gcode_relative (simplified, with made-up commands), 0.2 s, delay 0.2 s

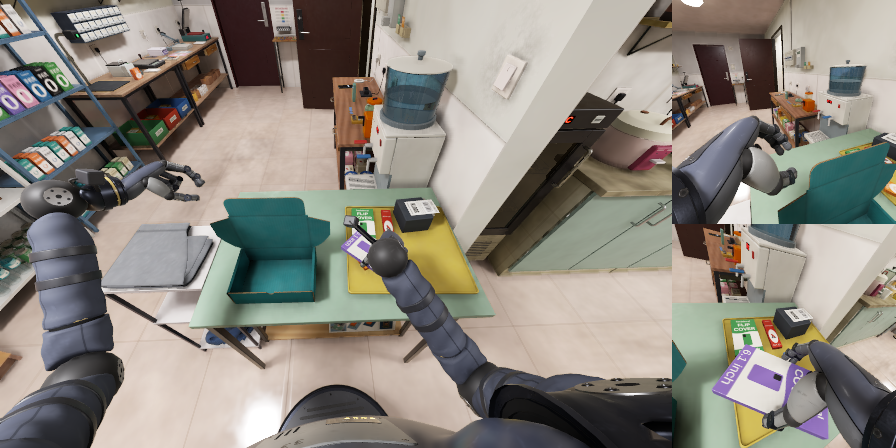R 477 -168 959, 27 20 -94, 65 -76 3, 85, tips 15 -3 124, 24 97 125, 6 97 125, -10 43 56, -22 41 51. L 607 279 1131, 19 -66 -72, -93 11 -34, 26, tips 15 -26 124, 24 -67 125, 6 -68 125, -10 -40 66, -21 -39 60. Base. Head -8 48. Camera 128 -10 1488, 66 -9 -74, -13 -99 0

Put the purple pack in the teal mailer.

T1 G91 G1 X-2.5 Y44.5 Z0.8 A0.1 B0.1 C7.4 S69.9
T2 G91 G1 X0.5 Y0.7 Z-0.4 A0.0 B0.0 C0.0 S26.3
